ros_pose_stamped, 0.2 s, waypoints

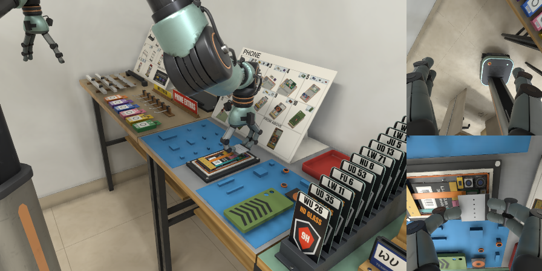R 369 -424 820, 0 0 -100, 77 -64 0, 38, tips 0 -28 129, 12 27 131, -12 27 130. L 469 332 1027, 0 0 -100, 0 -100 0, 126, tips 0 75 145, 12 -74 147, -12 -74 147. Base. Camera -427 -546 1283, 85 26 -46, 29 -96 0
right_pose: {position: {x: 0.3687, y: -0.4244, z: 0.8200}, orientation: {x: 0.904, y: 0.427, z: 0.000, w: 0.001}}
right_gripper: {position: 0.0380}
right_thumb: {thumb_x: 0.0000, thumb_y: -0.0280, thumb_z: 0.1293}
right_index: {index_x: 0.0115, index_y: 0.0271, index_z: 0.1306}
right_middle: {middle_x: -0.0115, middle_y: 0.0271, middle_z: 0.1303}
left_pose: {position: {x: 0.4692, y: 0.3321, z: 1.0274}, orientation: {x: 1.000, y: 0.000, z: -0.001, w: 0.000}}
left_gripper: {position: 0.1261}
left_thumb: {thumb_x: 0.0000, thumb_y: 0.0751, thumb_z: 0.1454}
left_index: {index_x: 0.0115, index_y: -0.0741, index_z: 0.1465}
left_middle: {middle_x: -0.0115, middle_y: -0.0741, middle_z: 0.1465}
base: {forward: 0.0000, left: 0.0000, turn_left: 0.000}

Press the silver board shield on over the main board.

right_pose: {position: {x: 0.3696, y: -0.4235, z: 0.8186}, orientation: {x: 0.904, y: 0.427, z: 0.001, w: 0.001}}
right_gripper: {position: 0.0231}
right_thumb: {thumb_x: 0.0000, thumb_y: -0.0257, thumb_z: 0.1286}
right_index: {index_x: 0.0115, index_y: 0.0256, index_z: 0.1306}
right_middle: {middle_x: -0.0115, middle_y: 0.0256, middle_z: 0.1297}
left_pose: {position: {x: 0.4688, y: 0.3320, z: 1.0276}, orientation: {x: 1.000, y: 0.000, z: -0.001, w: 0.001}}
base: {forward: -0.0001, left: -0.0001, turn_left: 0.000}
